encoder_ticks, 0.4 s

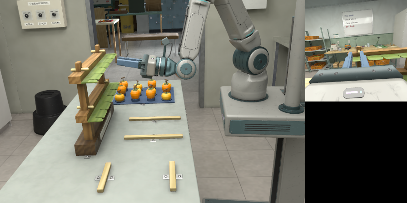R joints -31 24 15 134 36 -85 -18, 533 272 340, 98 11 17, 11 -99 0, 22. Torso joints 582. Base. Camera 261 1263 581, 16 -92 -36, -99 -15 -5
1697,2325,2218,3571,2461,1077,1841,22,582,0,0,2048

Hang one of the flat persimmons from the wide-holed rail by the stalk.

1697,2323,2219,3572,2462,1076,1841,22,582,-22,0,2047
